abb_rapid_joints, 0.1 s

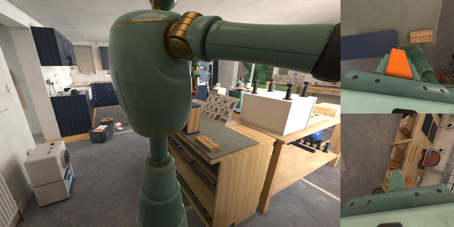R joints 53 71 -42 82 74 -97 -2, 488 -640 1329, 35 -50 -79, 47 -64 61, 0. L joints 71 56 -70 108 121 -118 69, 419 285 1271, 1 -1 -100, -34 -94 1, 42. Torso joints 622. Base. Camera -235 -637 1431, 41 85 -32, 90 -43 -1
T_ROB_R: MoveAbsJ [52.8,70.6,-41.8,81.7,73.5,-97.0,-2.1], vmax, fine, tool0;
T_ROB_R: g_MoveTo 0.0;
T_ROB_L: MoveAbsJ [70.8,56.4,-70.0,107.8,120.7,-117.9,69.0], vmax, fine, tool0;
T_ROB_L: g_MoveTo 41.8;
Set_torso [622.4];
Set_base [0.0,0.0,0.0];

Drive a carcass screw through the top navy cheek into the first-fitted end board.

T_ROB_R: MoveAbsJ [53.2,70.1,-41.9,81.3,73.3,-97.5,-2.0], vmax, fine, tool0;
T_ROB_L: MoveAbsJ [69.0,56.2,-69.8,107.5,118.5,-116.8,66.7], vmax, fine, tool0;
T_ROB_L: g_MoveTo 31.8;
